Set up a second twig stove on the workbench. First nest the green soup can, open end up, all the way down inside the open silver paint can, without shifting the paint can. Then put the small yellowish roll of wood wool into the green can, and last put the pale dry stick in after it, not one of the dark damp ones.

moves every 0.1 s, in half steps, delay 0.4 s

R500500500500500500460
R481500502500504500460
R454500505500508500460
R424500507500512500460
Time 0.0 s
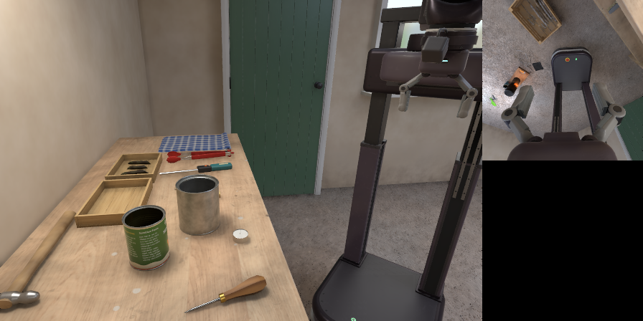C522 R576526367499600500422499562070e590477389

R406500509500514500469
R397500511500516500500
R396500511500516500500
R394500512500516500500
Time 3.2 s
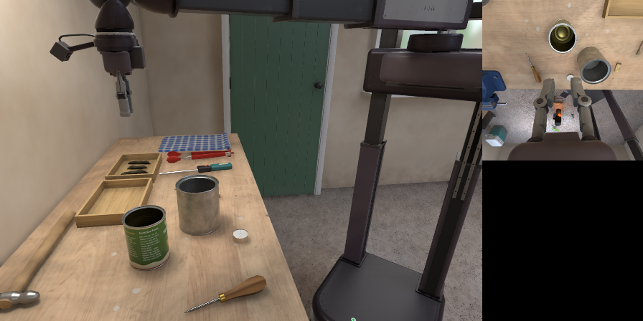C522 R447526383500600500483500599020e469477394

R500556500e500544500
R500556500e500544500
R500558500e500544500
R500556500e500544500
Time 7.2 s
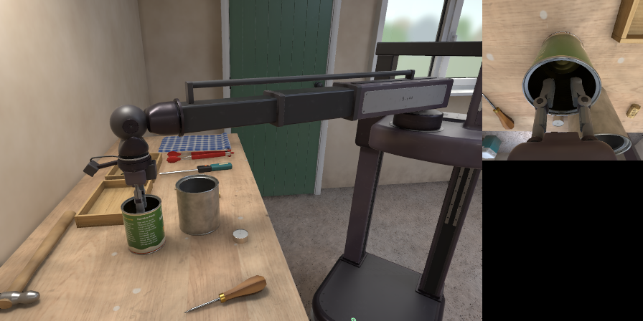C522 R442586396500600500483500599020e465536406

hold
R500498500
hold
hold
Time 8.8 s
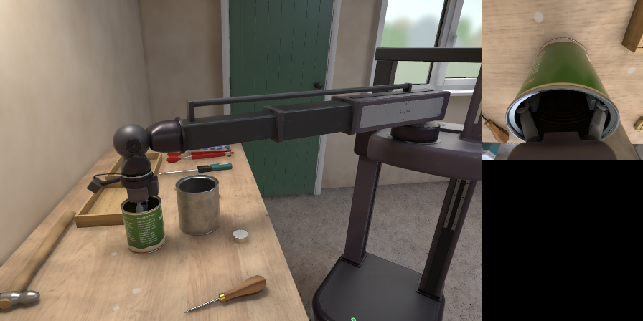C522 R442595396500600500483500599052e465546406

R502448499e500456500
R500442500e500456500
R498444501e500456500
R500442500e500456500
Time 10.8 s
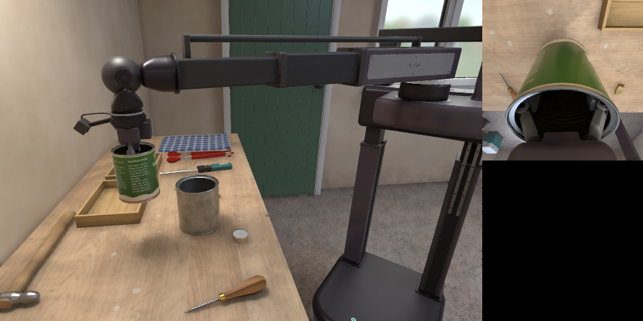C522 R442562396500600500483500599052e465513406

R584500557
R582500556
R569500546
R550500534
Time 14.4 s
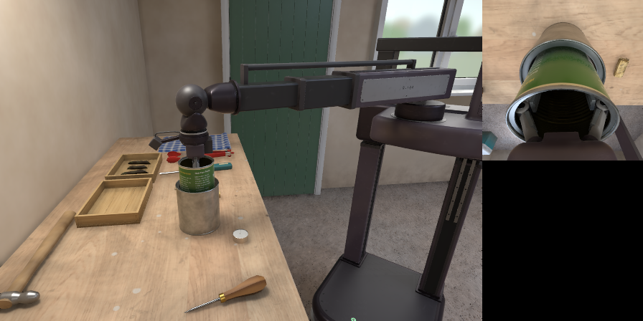C522 R472578416500600500483500599052e495528425

R500546500e500542500
R500532500e500532500
hold
R500500500
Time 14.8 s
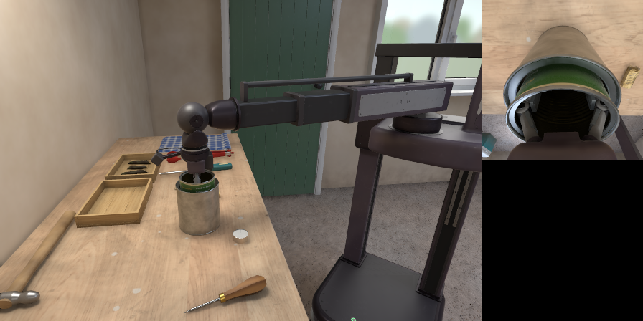C522 R472588416500600500483500599052e495538425

hold
hold
R500500500500500500484
hold
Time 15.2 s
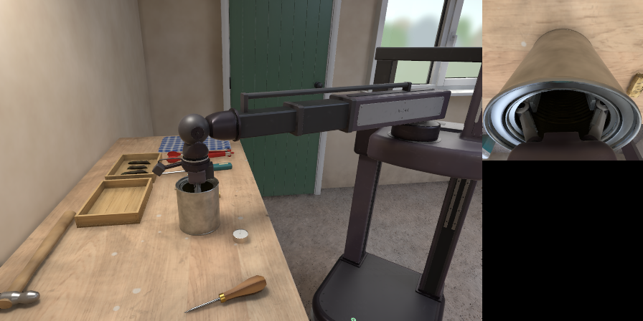C522 R472594416500600500483500599052e495545425

hold
hold
hold
hold
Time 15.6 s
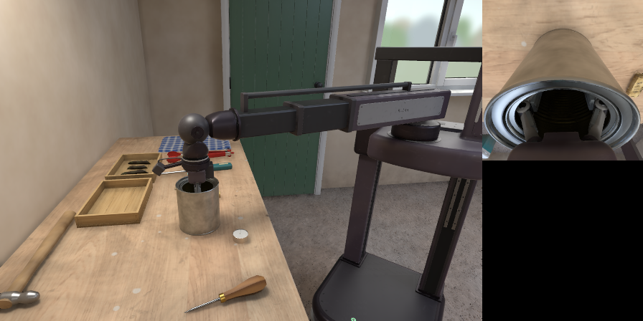C522 R472594416500600500483500599048e495545425

hold
R499490498e500490500
R499474498e500474500
R500458500e500462500
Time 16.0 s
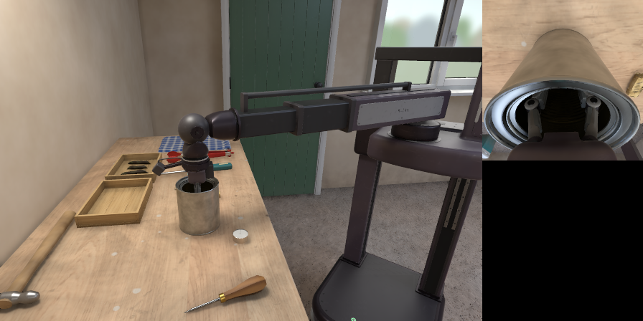C522 R472594416500600500483500599036e495545425

R501448502e502456499
R500442500e500456500
R500442500e500456500
R500444500e500456500
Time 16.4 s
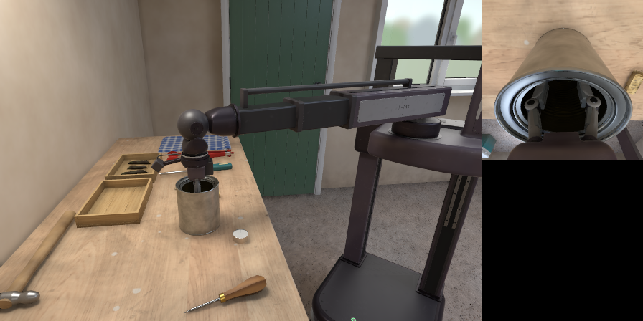C522 R471590416500600500483500599036e495542425

R500446500e500458500
R500456500e500458500
Re500476500
R500494500
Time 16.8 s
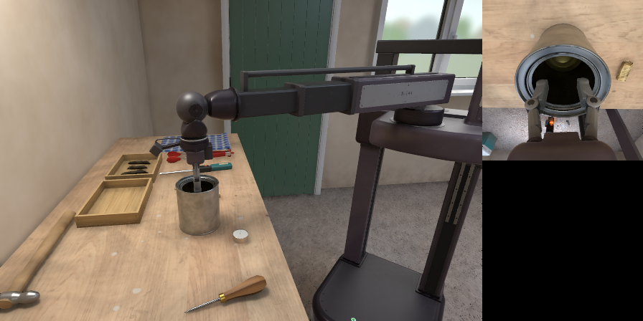C522 R471580416500600500483500599036e495532425

hold
hold
hold
R506500528500500500534
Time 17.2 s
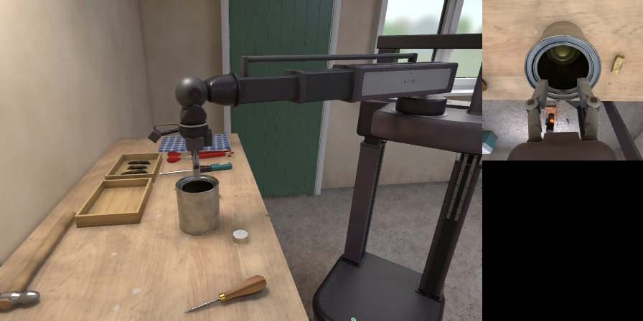C522 R472573416500600500483500599036e495524425

R513500558
R519498581
R520500594
R521500600
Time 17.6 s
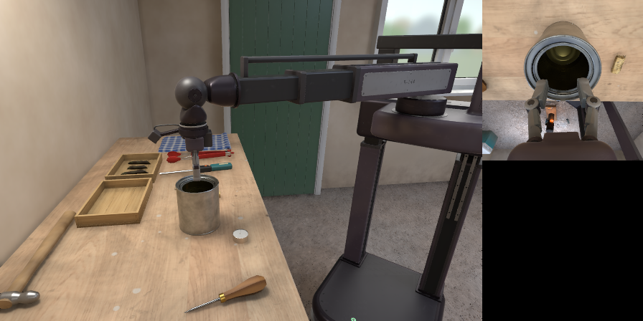C522 R472573416500600500483500599036e495524425

R520500598
R516500580
R513500558
R508500532
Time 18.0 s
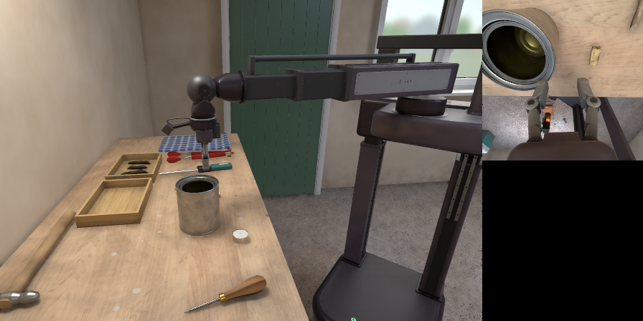C522 R476573435500600500483500599037e499524440

hold
hold
hold
R498502501
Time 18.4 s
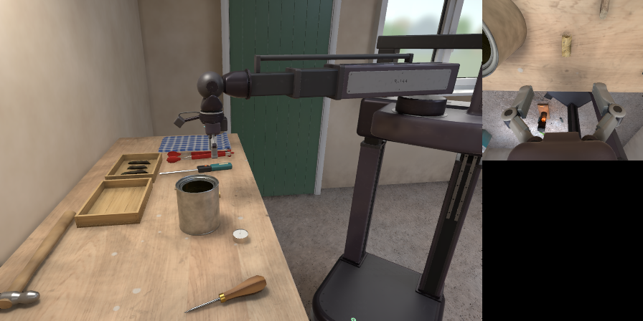C522 R479573451500600500483500599070e504524456

R500512500e500512500
R500526500e500526500
R499540498e500538500
R499552498e500544500
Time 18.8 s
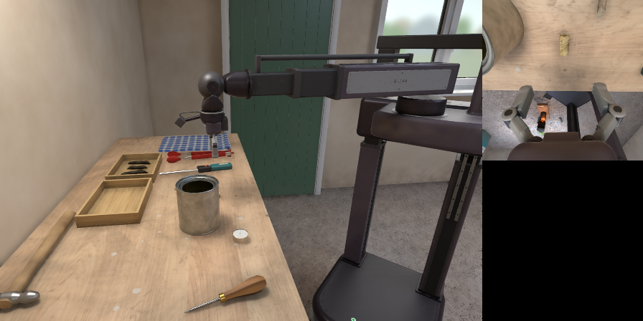C522 R480573452500600500483500599070e504524457

R500558500e500544500
R500556500e500544500
R500556500e500542500
R500558500e500542500
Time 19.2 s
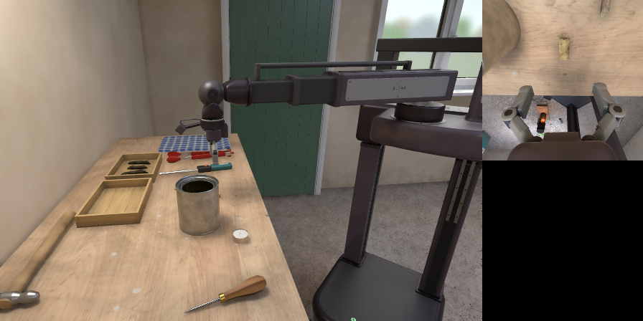C522 R479580452500600500483500599070e504529457

R500558500e500544500
R500556500e500544500
R500556500e500544500
R500556500e500542500
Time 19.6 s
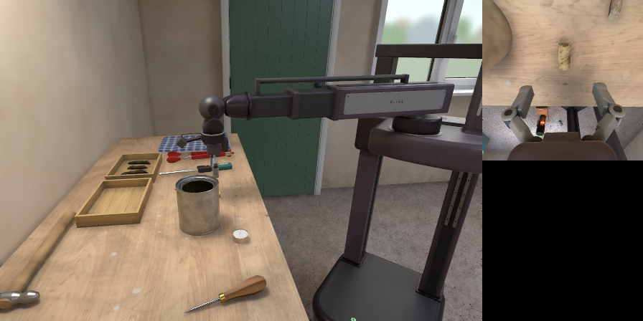C522 R479590452500600500483500599070e504540457

R500550500e500544500
R500540500e500540500
R500522500e500522500
hold
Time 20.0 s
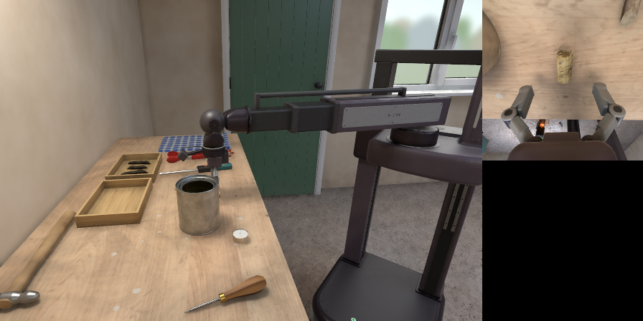C522 R479600452500600500483500599070e504550457

R500498500
hold
hold
R495500502500500500480
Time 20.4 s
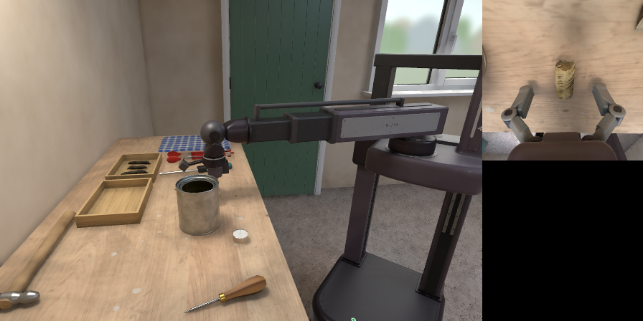C522 R479606452500600500483500599070e504558457

R488500503500500500460
R490500502500500500460
R496500502500500500460
R500500500500498500460
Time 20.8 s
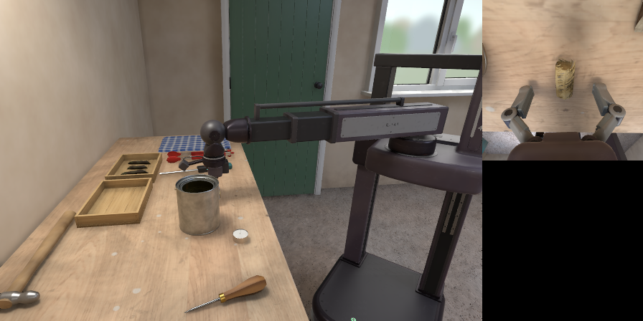C522 R479606452500600500483500599070e504557457

R500500500500498500472
hold
hold
R500500500500500500492
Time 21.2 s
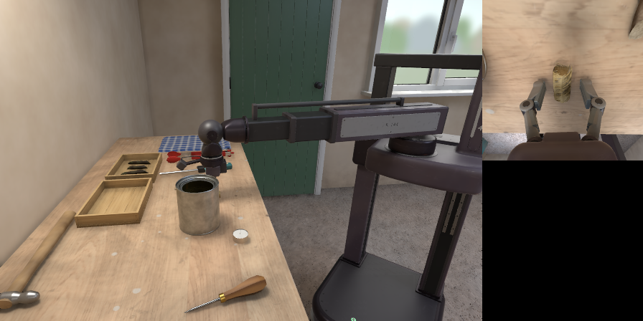C522 R478606452500600500483500599037e502557457

hold
hold
R500498500
R500488500e503488501
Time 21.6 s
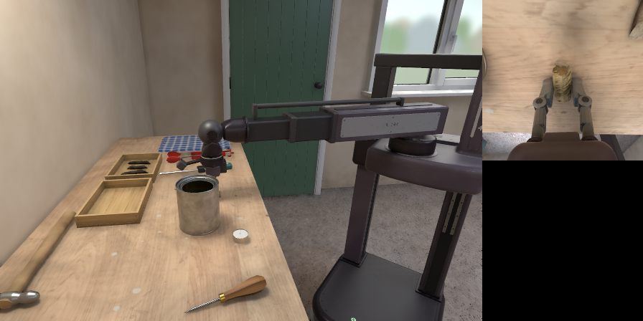C522 R478606452500600500482500598021e502557457

R500472500e502474499
R500458500e502462499
R500448500e502456499
R500440500e503456501
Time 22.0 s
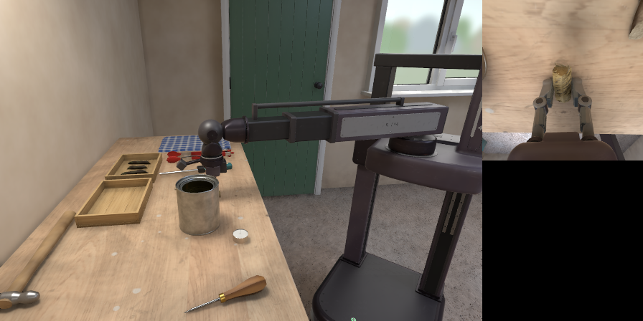C522 R478606452500600500482500598021e502557457

R500444500e502456499
R500444500e502456499
R500442500e502458499
R500442500e502458499
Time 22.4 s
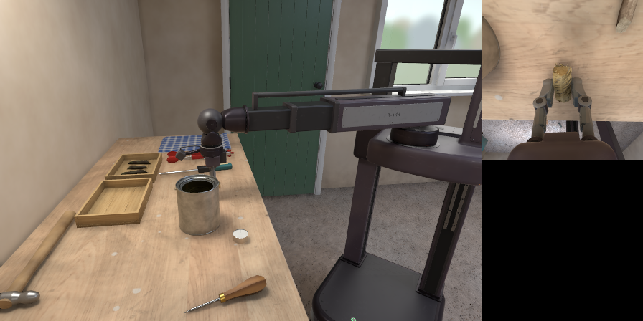C522 R478597452500600500482500598021e503549457

R500444500e502456499
R500444500e502458499
R500444500e502456499
R500448500e502456499
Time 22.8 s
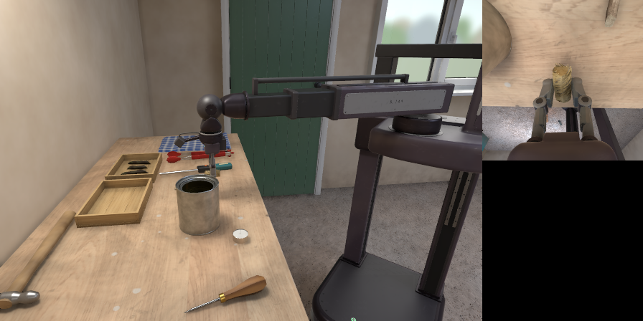C522 R478587452500600500482500598021e503539457

R500458500e502458499
R500474500e502476499
hold
hold
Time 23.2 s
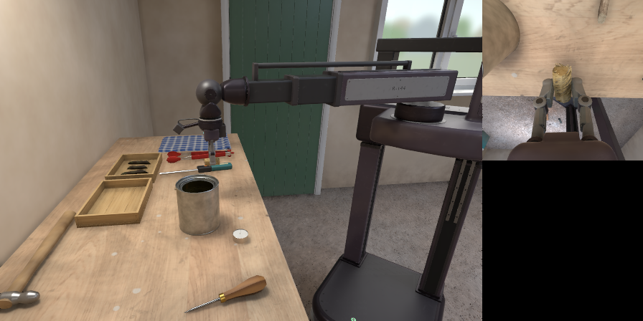C522 R478577452500600500482500598021e503529457

R494502472
R489500441500502500500
R484500415
R483500403
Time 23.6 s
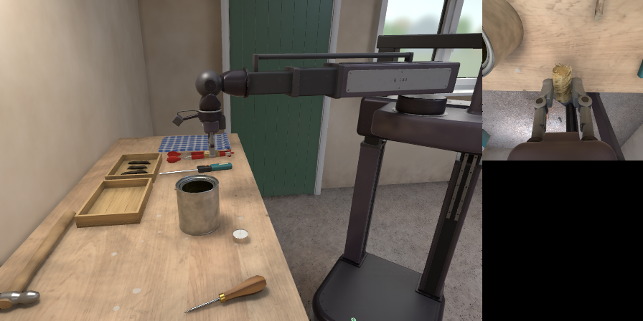C522 R478572452500600500482500598021e503524457

R483500398
R483500403498500501500
R486500419
R489500441
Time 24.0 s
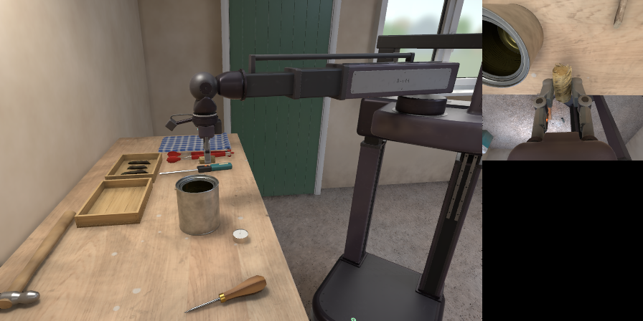C522 R475573438500600500483500599021e500524447

R495500469
R500500489
hold
hold
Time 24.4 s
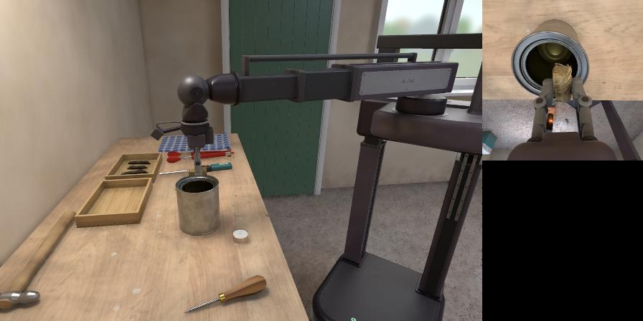C522 R472573419500600500483500599021e496524429

hold
R498510501e500510500
R498524501e500524500
R500540500e500536500
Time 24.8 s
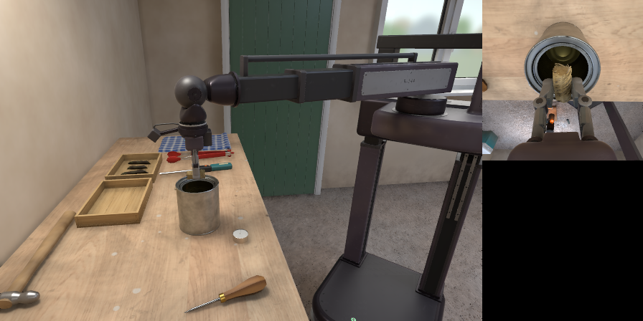C522 R471572416500600500483500599021e495524425

R500552500e502542499
R500556500e500544500
R500556500e500544500
R500556500e500544500
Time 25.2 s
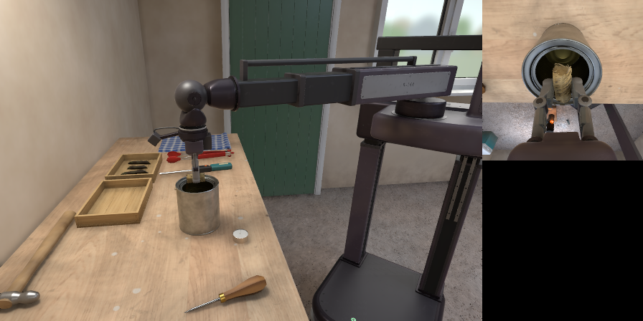C522 R471576416500600500483500599021e495526425

R500554500e500542500
R500548500e500542500
R500536500e500536500
hold
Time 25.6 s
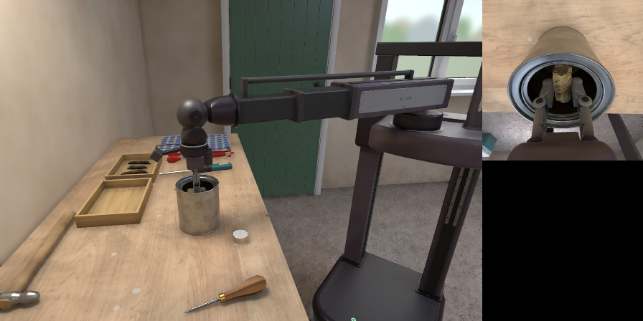C522 R471586416500600500483500599021e495536425

hold
hold
hold
R500500500500500500513
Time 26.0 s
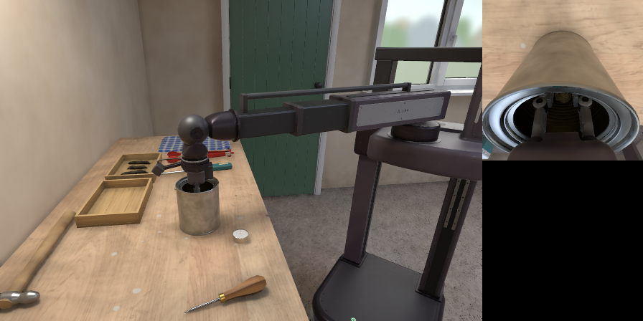C522 R471594416500600500483500599021e495545425

hold
hold
hold
hold
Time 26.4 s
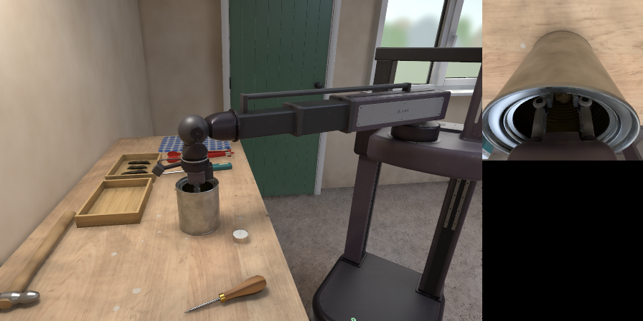C522 R471594416500600500483500599021e495546425

hold
R500498500
R500488500e500488500
R500472500e500472500
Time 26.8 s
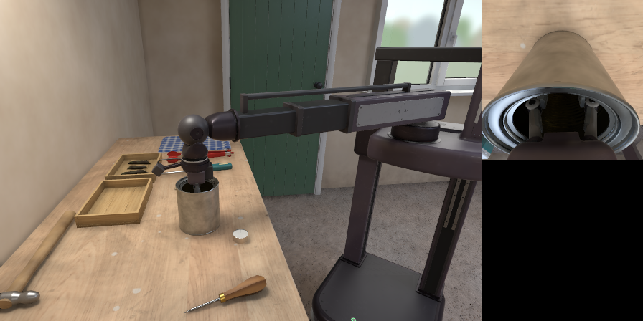C522 R471594416500600500483500599034e495546426

R500456500e500460500
R500446500e500456500
R500442500e500456500
R500444500e500456500
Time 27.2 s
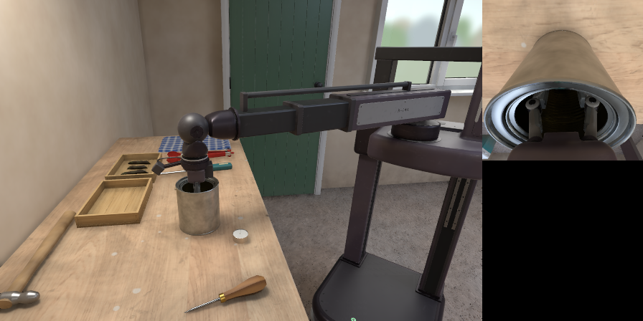C522 R471593416500600500483500599034e495545426

R500442500e500456500
R500444500e500456500
R500454500e499458498
R500470500e499470498
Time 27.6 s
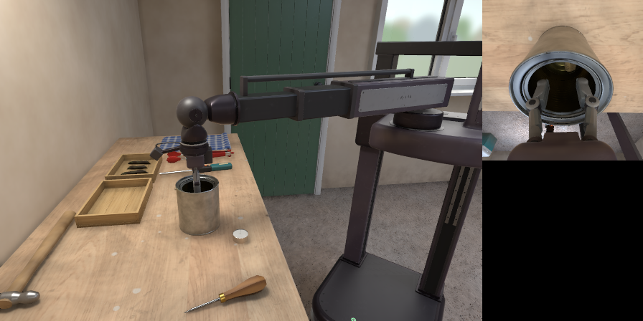C522 R471583416500600500483500599034e495535426

hold
hold
hold
hold
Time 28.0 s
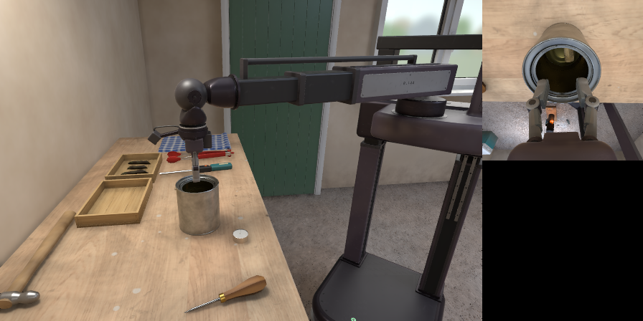C522 R471573416500600500483500599034e495525426

R499500503501500502536
R491500524500502509500
R482498548497502517500
R476496570494500527500
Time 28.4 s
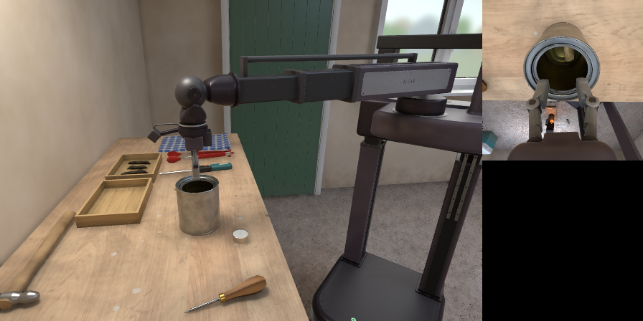C522 R471573416500600500483500599034e495524426

R471492583494500531500
R471490587495502533500
R471486587495502533500
R471482587495502533500
